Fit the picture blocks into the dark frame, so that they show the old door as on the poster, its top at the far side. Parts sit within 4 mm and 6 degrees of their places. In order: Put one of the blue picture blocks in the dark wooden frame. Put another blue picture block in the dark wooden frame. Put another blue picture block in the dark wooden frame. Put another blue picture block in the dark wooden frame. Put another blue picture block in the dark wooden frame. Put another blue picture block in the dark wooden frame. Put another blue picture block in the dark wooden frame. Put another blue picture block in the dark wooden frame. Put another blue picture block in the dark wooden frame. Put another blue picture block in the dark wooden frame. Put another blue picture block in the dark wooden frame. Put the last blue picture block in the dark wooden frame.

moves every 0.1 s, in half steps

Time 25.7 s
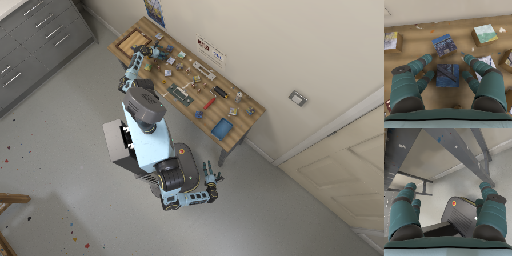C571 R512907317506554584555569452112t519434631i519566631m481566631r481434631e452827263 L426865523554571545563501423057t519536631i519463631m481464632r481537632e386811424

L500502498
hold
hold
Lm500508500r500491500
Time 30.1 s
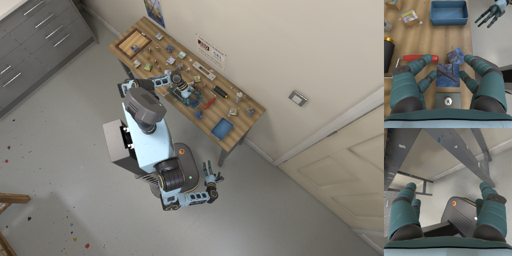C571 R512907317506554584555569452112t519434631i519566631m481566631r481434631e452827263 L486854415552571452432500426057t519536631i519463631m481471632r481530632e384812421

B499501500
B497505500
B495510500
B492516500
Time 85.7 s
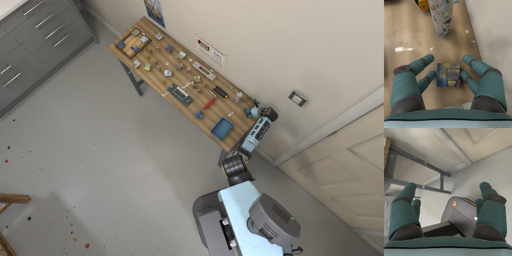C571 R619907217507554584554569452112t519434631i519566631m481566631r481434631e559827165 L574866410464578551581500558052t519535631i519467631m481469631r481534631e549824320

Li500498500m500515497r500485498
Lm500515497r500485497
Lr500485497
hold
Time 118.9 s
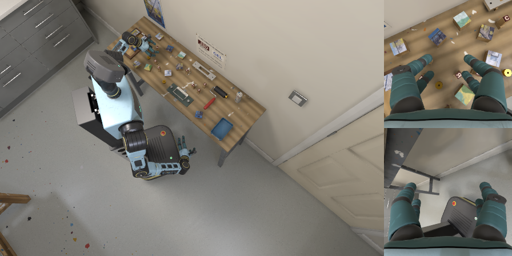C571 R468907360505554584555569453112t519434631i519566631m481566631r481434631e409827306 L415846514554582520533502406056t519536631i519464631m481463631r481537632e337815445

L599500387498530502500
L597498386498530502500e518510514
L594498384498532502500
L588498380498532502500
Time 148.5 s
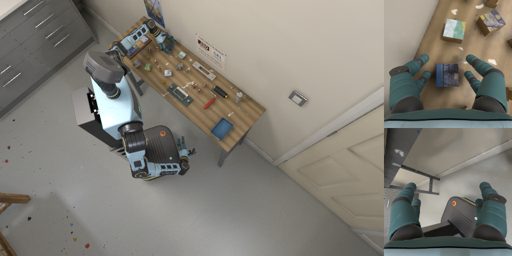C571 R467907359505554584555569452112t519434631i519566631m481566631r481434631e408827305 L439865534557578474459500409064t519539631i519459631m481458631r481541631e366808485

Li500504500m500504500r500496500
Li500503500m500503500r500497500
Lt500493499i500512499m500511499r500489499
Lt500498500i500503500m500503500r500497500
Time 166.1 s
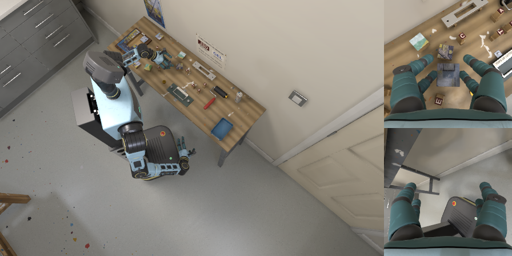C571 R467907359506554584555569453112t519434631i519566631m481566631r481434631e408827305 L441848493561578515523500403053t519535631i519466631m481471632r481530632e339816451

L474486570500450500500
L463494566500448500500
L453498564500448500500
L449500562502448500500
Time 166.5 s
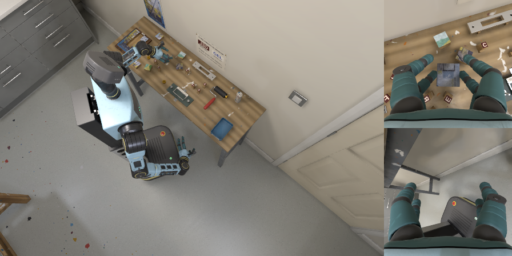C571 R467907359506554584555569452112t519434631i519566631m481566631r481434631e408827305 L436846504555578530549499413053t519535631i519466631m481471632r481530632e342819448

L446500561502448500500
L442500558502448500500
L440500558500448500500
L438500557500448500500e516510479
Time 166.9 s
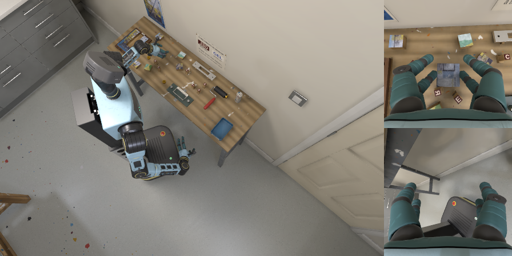C571 R467907359506554584555569452112t519434631i519566631m481566631r481434631e408827305 L427846514545577545571499430053t519535631i519466631m481471632r481530632e345821443

L436502557500448502500
L434500557502448502500
L434500557502448500500
L434500557502450500500
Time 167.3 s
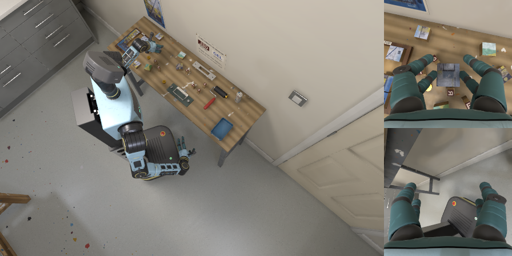C571 R467907359506554584555569453112t519434631i519566631m481566631r481434631e408827305 L417846523531578555588499452053t519535631i519466631m481471632r481530632e348823440

L436500557502450500500
L436502555500450502500e533514510
L438500555500448502500e535514519
L442500556500448502500e536512525
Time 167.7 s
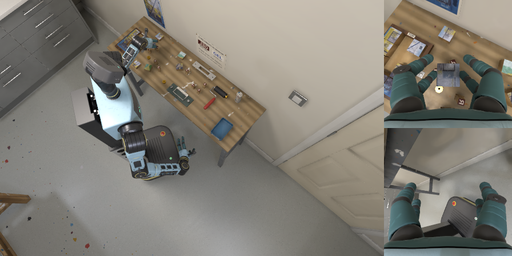C571 R467907359506554584555569453112t519434631i519566631m481566631r481434631e408827305 L407846532515578561597499477053t519535631i519466631m481471632r481530632e353825441

L444500558500448502500
L446500559502448500500
L446500559502448500500
L448498559502448500500
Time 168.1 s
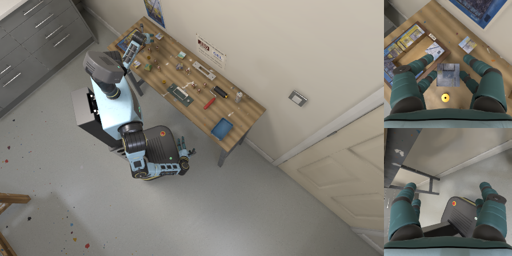C571 R467907359506554584555569452112t519434631i519566631m481566631r481434631e408827305 L398846541497578563600499505053t519535631i519466631m481471632r481530632e359827446

L450498560500448502500e543502551
L452498560500450502500
L452498560500450502500
L452498560502450500500
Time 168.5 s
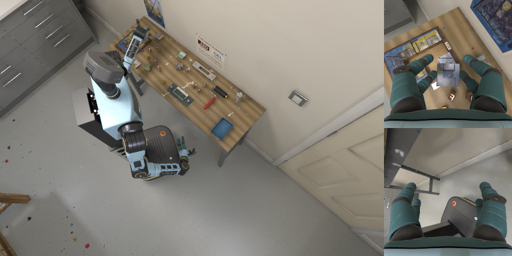C571 R467907359506554584555569452112t519434631i519566631m481566631r481434631e408827305 L389846551480578560595500533053t519535631i519466631m481471632r481530632e366827454

L454500560502448500500
L454502560502448500500
L454510560500448502500e540474569
L455520556500450502500
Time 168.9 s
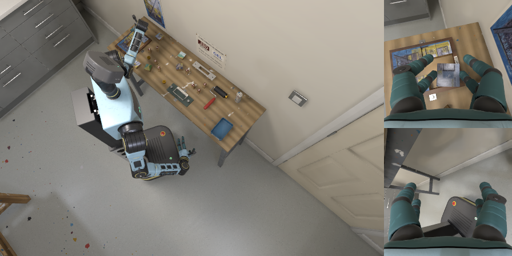C571 R467907359506554584555569452112t519434631i519566631m481566631r481434631e408827305 L382847560464578552582499558053t519535631i519466631m481471632r481530632e374825464

L462540548500460502500
L473554536502470500500
L484552521502482500500
L492538509
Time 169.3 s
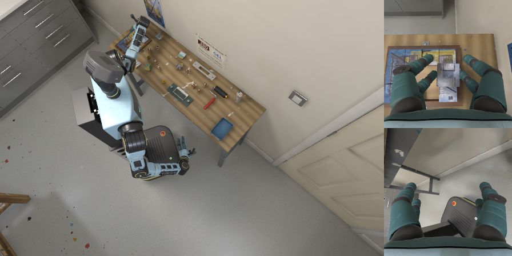C571 R467907359506554584555569452112t519434631i519566631m481566631r481434631e408827305 L376854567454578544569500573053t519535631i519466631m481471632r481530632e378821471

L496522501
L498510498500500500500
hold
hold
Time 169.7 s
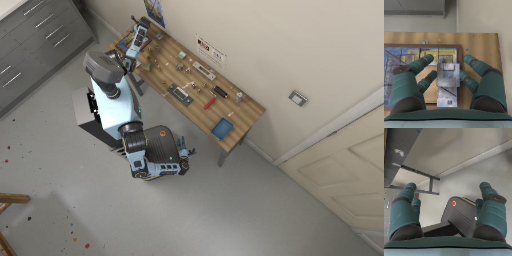C571 R467907359506554584555569452112t519434631i519566631m481566631r481434631e408827305 L376857567453577543568500574053t519535631i519466631m481471632r481530632e378821471

L500500498
hold
hold
hold
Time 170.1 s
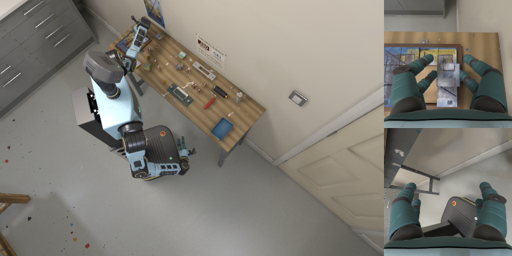C571 R467907359505554584555569452112t519434631i519566631m481566631r481434631e408827305 L376857567453577543568500573053t519535631i519466631m481471632r481530632e378821471

hold
L499498496
L499498494500498500500
L499502494
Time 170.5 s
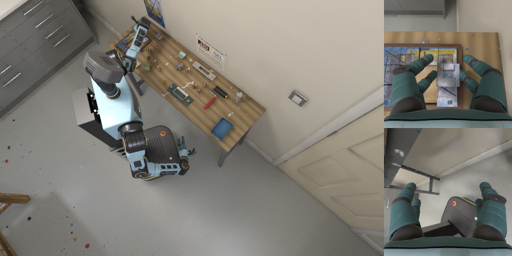C571 R467907359506554584555569452112t519434631i519566631m481566631r481434631e408827305 L376857567453577543568500574053t519535631i519466631m481471632r481530632e378821471

L499504496
L498510498
L498512498
L497512495
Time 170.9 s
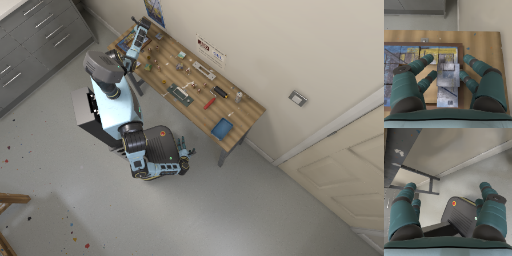C571 R467907359505554584555569452112t519434631i519566631m481566631r481434631e408827305 L376859567453577542567500574053t519535631i519466631m481471632r481530632e379821471

L497510495
L497510495
L497514495
L498518498
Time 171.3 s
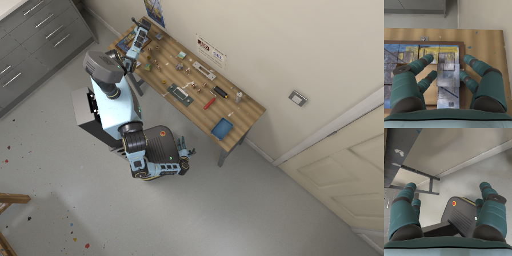C571 R467907359506554584555569452112t519434631i519566631m481566631r481434631e408827305 L376861567453577542567500574053t519535631i519466631m481471632r481530632e379822470

L498520498
L500516498
L500508498
L502502500
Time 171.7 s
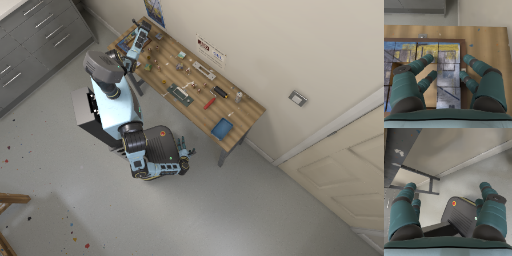C571 R467907359505554584555569452112t519434631i519566631m481566631r481434631e408827305 L376864567453577542567500574053t519535631i519466631m481471632r481530632e379822470

hold
hold
hold
hold
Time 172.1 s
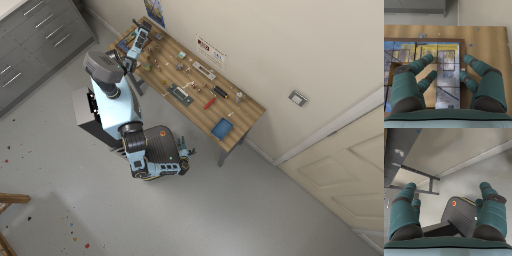C571 R467907359505554584555569452112t519434631i519566631m481566631r481434631e408827305 L376864567453577542567500574053t519535631i519466631m481471632r481530632e379821470

hold
hold
hold
hold
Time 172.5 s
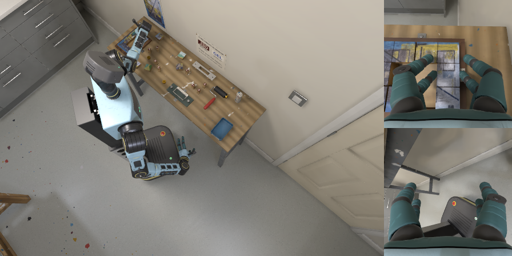C571 R467907359505554584555569452112t519434631i519566631m481566631r481434631e408827305 L376864567453577542567500574053t519535631i519466631m481471632r481530632e379821470

Lm500507499r500493499
L500496498m500501500r500501500
L500494498t500502500i500498500m500498500r500502500
L500492498t500505500i500495500m500496500r500504500
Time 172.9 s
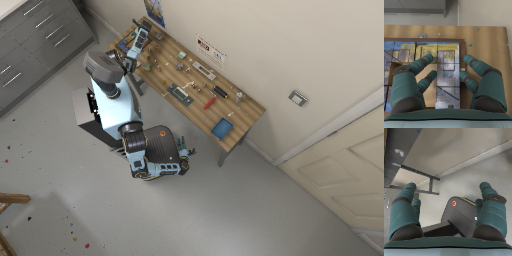C571 R467907359505554584555569452112t519434631i519566631m481566631r481434631e408827305 L376864567453577542567500574053t519536631i519466631m481470632r481532632e379821470

L498486498t500511500i500489500m500484499r500514499
L498476498t500521500i500479500m500472499r500525499
L500452498500502500500t500521501i500475500m500470499r500529499e491498504
L505428495500506500500t500517500m500479499r500521499e489500502
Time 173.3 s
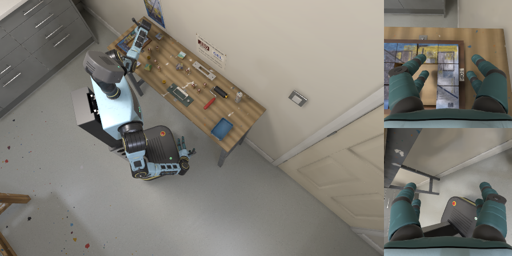C571 R467907359505554584555569452112t519434631i519566631m481566631r481434631e408827305 L376861567453577543567500574090t519555632i519448632m481447632r481552632e379821470

L518414483500516500500r500511499e483506491
L533418468500528500500t500503499e481514474
L547438456502540500500e475520459
L555458449502548500500e471522450
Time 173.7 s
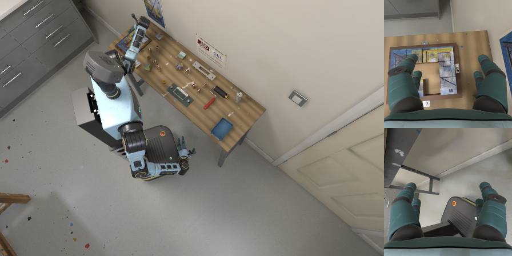C571 R467907359505554584555569452112t519434631i519566631m481566631r481434631e408827305 L381848564459577548576500565110t519563631i519437631m481437631r481563631e376823468

L559478446502552500500e468522445
L561490447502552500500e466520445
L562496445502552500500
L562500445502552500500
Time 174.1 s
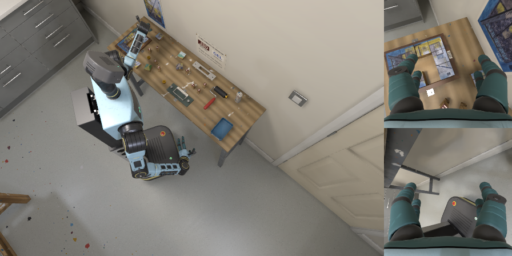C571 R467907359506554584555569452112t519434631i519566631m481566631r481434631e408827305 L390846556473576559591499542110t519563631i519437631m481437631r481563631e371826459

L562500445502554500500
L562500445502554500500
L564500445502554500500e459500461
L564500445502552500500e459498468
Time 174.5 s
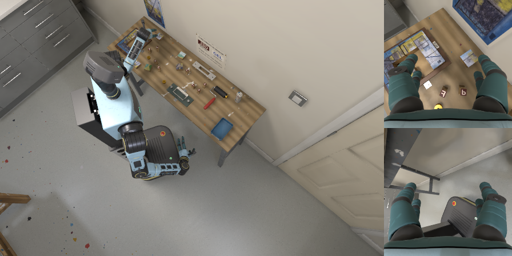C571 R467907359505554584555569452112t519434631i519566631m481566631r481434631e408827305 L401846548491576565599500514110t519563631i519437631m481437631r481563631e365828451

L564500445502552500500e459494472
L563500447502554498500e462494476
L564500445500554498500e461492480
L565500445500554498500
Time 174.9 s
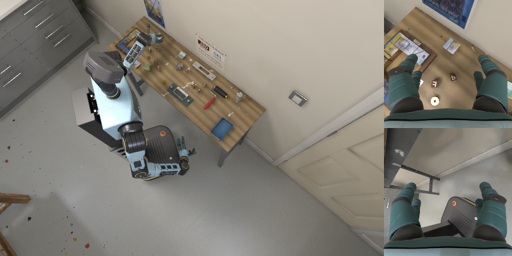C571 R467907359506554584555569453112t519434631i519566631m481566631r481434631e408827305 L411846539509575566599500486110t519563631i519437631m481437631r481563631e359827447

L565500445500554498500
L565500447502554498500
L565500445502554498500
L564500445502552498500e466486508
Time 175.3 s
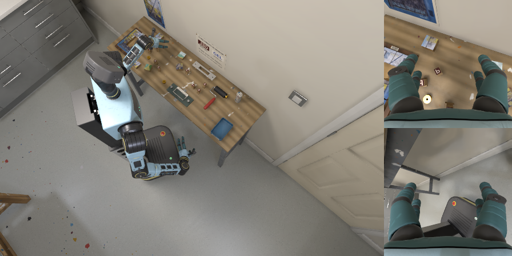C571 R467907359505554584555569453112t519434631i519566631m481566631r481434631e408827305 L422846531528574561591500458110t519563631i519437631m481437631r481563631e354825446

L564498445500552498500
L562500445500554498500
L562500445500554498500
L560500444501554496500
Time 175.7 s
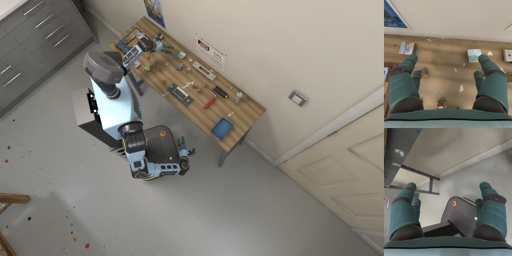C571 R467907359505554584555569453112t519434631i519566631m481566631r481434631e408827305 L433846522544574551575500434110t519563631i519437631m481437631r481563631e350823448

L560500444501554496500
L558500444501554496500
L558500444501554496500
L556498443500554498500e489480545
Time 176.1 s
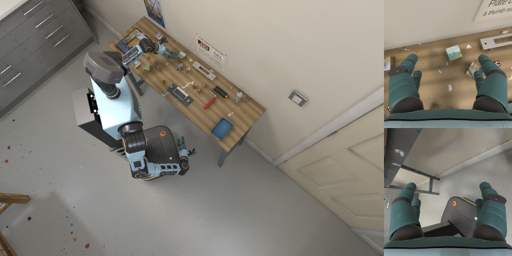C571 R467907359506554584555569453112t519434631i519566631m481566631r481434631e408827305 L442846513558573537554500416110t519563631i519437631m481437631r481563631e347821453

L554500443500554498500e493478549
L552500443500554498500e496478552
L552506443500552498500
L551512445501552496500
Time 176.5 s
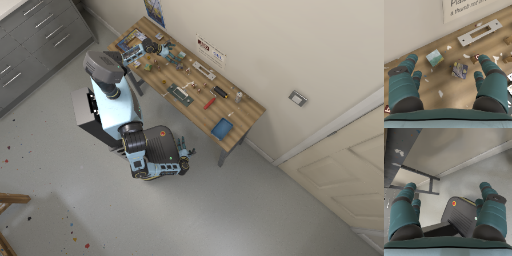C571 R467907359506554584555569453112t519434631i519566631m481566631r481434631e408827305 L451846504567572519527500404110t519563631i519437631m481437631r481563631e347818460

L546528452498546498500
L536540462498538498500
L523536476
L510522488500512498500
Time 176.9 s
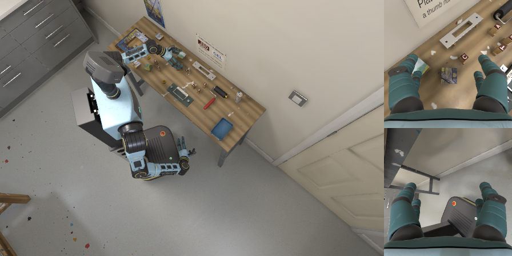C571 R467907359505554584555569452112t519434631i519566631m481566631r481434631e408827305 L458851497570571504506499400110t519563631i519437631m481437631r481563631e349817465

hold
hold
hold
hold
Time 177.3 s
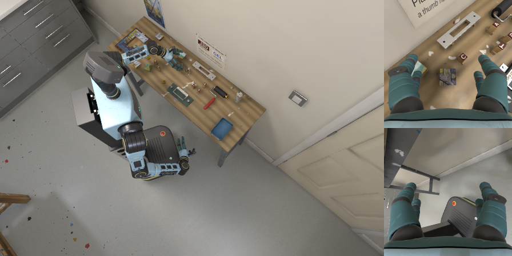C571 R467907359506554584555569452112t519434631i519566631m481566631r481434631e408827305 L458852496571571503504500400110t519563631i519437631m481437631r481563631e349817465

hold
L498522498500498500500t500488500i500512500m500512500r500488500
L498546498
L498566498t500488500i500511500m500511500r500489500
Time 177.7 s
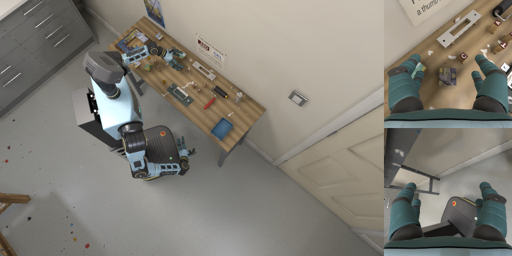C571 R467907359506554584555569452112t519434631i519566631m481566631r481434631e408827305 L458854496571571503504500400093t519554631i519445632m481445632r481555632e349817464

L500570498500498500500t500489500i500510500m500510500r500490500
L500558498t500488500i500511500m500511500r500489500
L498542498t500488500i500511500m500511500r500489500
Lt500496500i500510500m500511500r500490500
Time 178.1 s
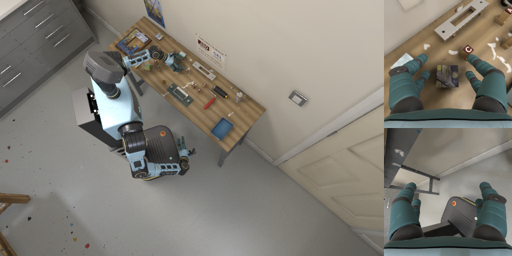C571 R467907359506554584555569452112t519434631i519566631m481566631r481434631e408827305 L459864496571571503505499400068t519541631i519456632m481456632r481543632e350819462

L498510500t500496500i500504500m500504500r500496500
Li500504500m500504500r500496500
Lt500496499i500504499m500503499r500496499
Lt500491499i500513498m500513498r500487498
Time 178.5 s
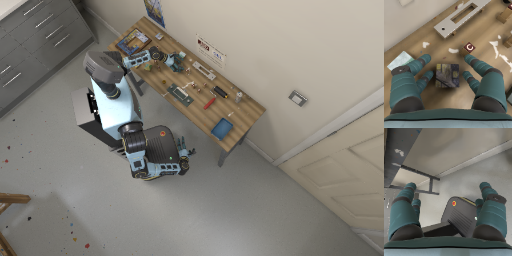C571 R467907359506554584555569452112t519434631i519566631m481566631r481434631e408827305 L458866496570571503505500400059t519537631i519462631m481462631r481538631e351819462

Lt500497500i500504500m500504500r500496500
Li500501500m500510500r500490500
Lm500509501r500491501
Lm500515497r500485497
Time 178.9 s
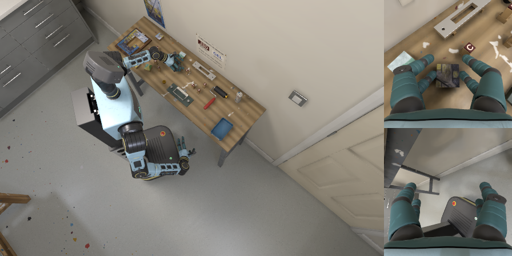C571 R467907359506554584555569452112t519434631i519566631m481566631r481434631e408827305 L458866496570571503505500400050t519533631i519467631m481469631r481530631e351819462

Lm500515497r500485497
hold
hold
hold
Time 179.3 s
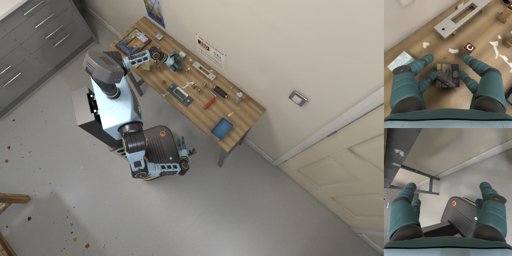C571 R467907359506554584555569453112t519434631i519566631m481566631r481434631e408827305 L458866496570571503505500400051t519534631i519466631m481470632r481529632e351819462

hold
hold
hold
L498472498
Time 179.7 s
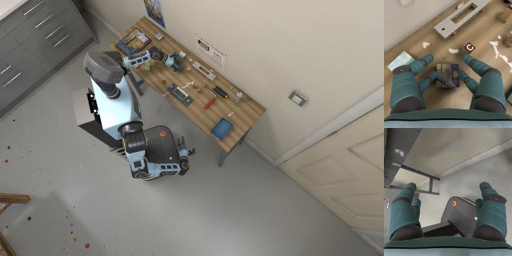C571 R467907359506554584555569452112t519434631i519566631m481566631r481434631e408827305 L458866496570571503505500400051t519534631i519466631m481470632r481529632e351819462

L497446495500502500500
L492422486500512500500
L485418473500524500500
L479432461500538500500
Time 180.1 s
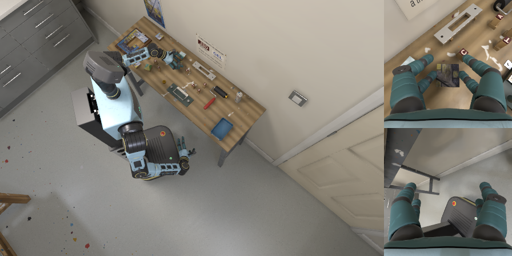C571 R467907359505554584555569453112t519434631i519566631m481566631r481434631e408827305 L457856495570571500501500400051t519534631i519466631m481470632r481529632e348817464

L475452452500546500500
L471474448500550500500
L467488447500552498500
L467494447500552498500
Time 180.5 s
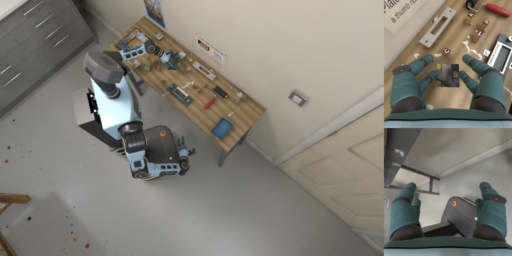C571 R467907359505554584555569453112t519434631i519566631m481566631r481434631e408827305 L453850487568571483476500403051t519534631i519466631m481470632r481529632e344812469

L467498447500552500500
L467500447500552500500
L467504447498552500500
L467510449498550500500
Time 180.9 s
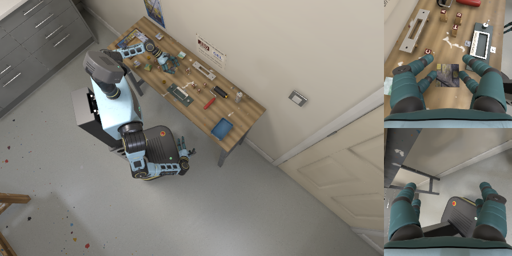C571 R467907359505554584555569453112t519434631i519566631m481566631r481434631e408827305 L448850478561571465450501413051t519534631i519466631m481470632r481529632e342808472

L470514454498546500500
L478514465500532500500
L488508479500520500500
hold
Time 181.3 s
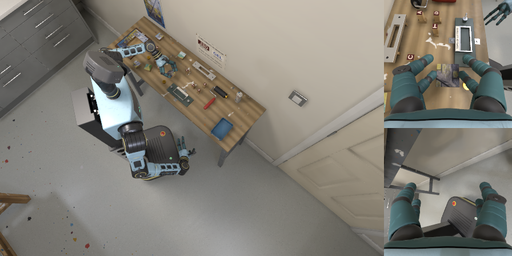C571 R467907359506554584555569452112t519434631i519566631m481566631r481434631e408827305 L444852472553571453434500425051t519534631i519466631m481470632r481529632e343807474

hold
hold
hold
B499502500
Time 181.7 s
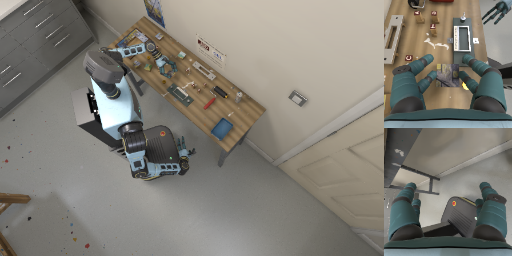C571 R467907359506554584555569452112t519434631i519566631m481566631r481434631e408827305 L444853472552571452433500426051t519534631i519466631m481470632r481529632e343807474

B496507500
B492516500
B487525501
B483534501
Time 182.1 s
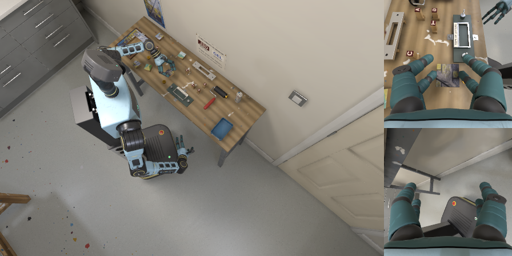C571 R463907363505553584555569453112t519434631i519566631m481566631r481434631e403827310 L440852475552571453433500426051t519534631i519466631m481470632r481529632e338807478

B479541501
B475548501
B472553501
B470558501
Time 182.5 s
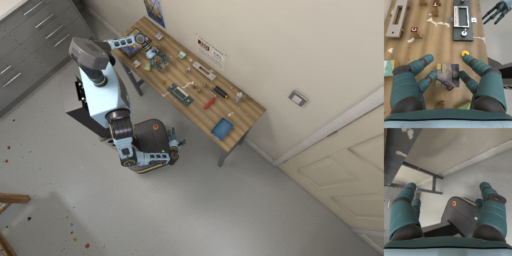C571 R448907378505554584555569453112t519434631i519566631m481566631r481434631e388827324 L424853490552571453433500426051t519534631i519466631m481470632r481529632e323807492

B469562501
B467565501
B466566501
B466565501
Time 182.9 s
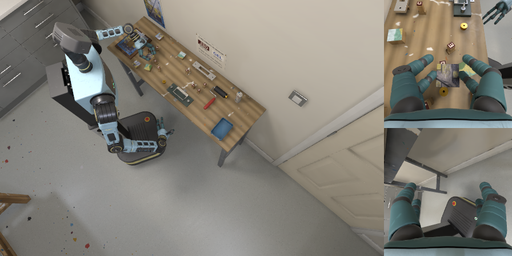C571 R426907398505554584555569453112t519434631i519566631m481566631r481434631e367827344 L402853511553571453433500426051t519534631i519466631m481470632r481529632e301807512

B467564501
B468562501
B469559501
B472554501
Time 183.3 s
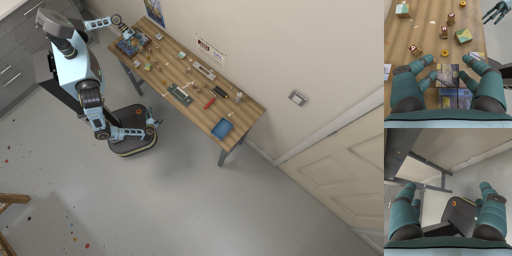C571 R405907418505554584556569453112t519434631i519566631m481566631r481434631e346827364 L381853530553571453433500425051t519534631i519466631m481470632r481529632e280807532

B475548501
B479542501
B482535501
B486526501
